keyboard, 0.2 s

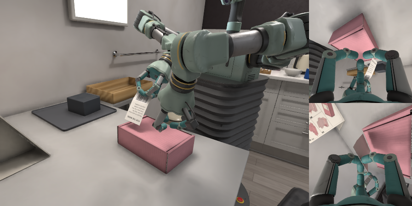R -32 197 615, -51 69 -52, 86 43 -27, 0, tips 0 -5 131, 9 6 130, -7 5 131. L 48 237 475, -14 91 40, -67 21 -71, 13, tips 0 15 133, 13 -7 132, -12 -7 132. Base. Camera 381, 2 34 94, 100 -5 0

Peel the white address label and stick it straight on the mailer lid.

R> d17 f5 s20 e1 x1
